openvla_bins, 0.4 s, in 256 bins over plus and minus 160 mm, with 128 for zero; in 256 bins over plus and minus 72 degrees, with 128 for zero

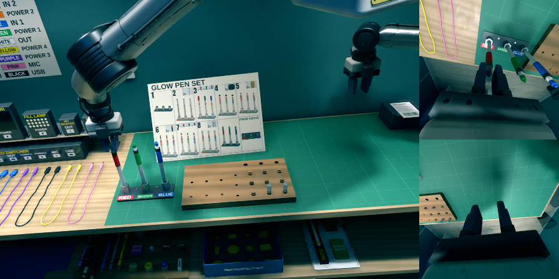R 495 -171 1098, 10 82 56, 99 -13 2, 32. L -306 19 1030, 10 82 56, 99 -11 -1, 15. Base. Camera 770, -9 -82 -56

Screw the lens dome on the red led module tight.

128 128 128 128 128 128 88 128 128 128 136 193 173 31 128 128 128
